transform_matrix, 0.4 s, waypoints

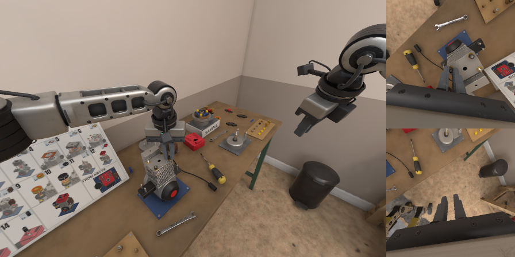R 410 -362 317, 28 -11 -95, 32 -93 20, 15. L 492 9 199, 0 0 -100, 18 98 0, 9. Base. Camera 128 -14 542, 82 -13 -55, -16 -99 0
right matrix: 0.905 0.319 0.280 0.410 0.360 -0.927 -0.108 -0.362 0.225 0.199 -0.954 0.317; gripper: 0.015
left matrix: -0.983 0.183 -0.001 0.492 0.183 0.983 -0.004 0.009 0.000 -0.004 -1.000 0.199; gripper: 0.009
base: 0.000 0.000 0.000

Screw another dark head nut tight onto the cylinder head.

right matrix: 0.908 0.318 0.274 0.410 0.357 -0.928 -0.106 -0.362 0.221 0.194 -0.956 0.317
left matrix: -0.423 0.906 -0.001 0.491 0.906 0.423 -0.001 0.009 0.000 -0.002 -1.000 0.199; gripper: 0.000
base: 0.000 0.000 -0.001
